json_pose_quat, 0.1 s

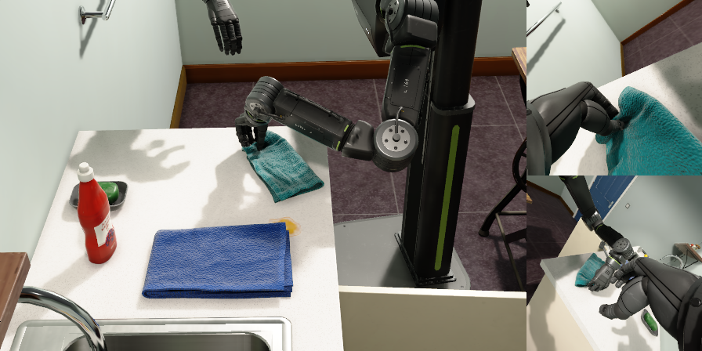R 463 76 1113, -4 20 -98, -20 96 21, 41, tips 13 13 105, 18 66 105, 3 66 105, -11 66 102, -23 67 92. L 432 220 925, -2 5 -100, -29 96 6, 3, tips 11 -27 105, 14 -43 105, 3 -43 106, -11 -39 102, -23 -40 92. Camera 606 1724 1990, -10 -79 -61, -99 15 -4
{"right": {"position": [0.463, 0.076, 1.113], "rotation": [0.010, 0.101, -0.989, -0.103], "gripper": 0.041, "thumb": [0.013, 0.013, 0.105], "index": [0.018, 0.066, 0.105], "middle": [0.003, 0.066, 0.105], "ring": [-0.011, 0.066, 0.102], "little": [-0.023, 0.067, 0.092]}, "left": {"position": [0.432, 0.220, 0.925], "rotation": [0.005, 0.146, -0.989, -0.028], "gripper": 0.003, "thumb": [0.011, -0.027, 0.105], "index": [0.014, -0.043, 0.105], "middle": [0.003, -0.043, 0.106], "ring": [-0.011, -0.039, 0.102], "little": [-0.023, -0.040, 0.092]}}

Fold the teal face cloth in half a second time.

{"right": {"index": [0.018, 0.065, 0.105]}, "left": {"position": [0.431, 0.221, 0.927], "rotation": [0.003, 0.146, -0.989, -0.018], "gripper": 0.000, "thumb": [0.014, -0.050, 0.097], "index": [0.016, -0.031, 0.101], "middle": [0.004, -0.036, 0.102], "ring": [-0.011, -0.038, 0.102], "little": [-0.023, -0.041, 0.092]}}
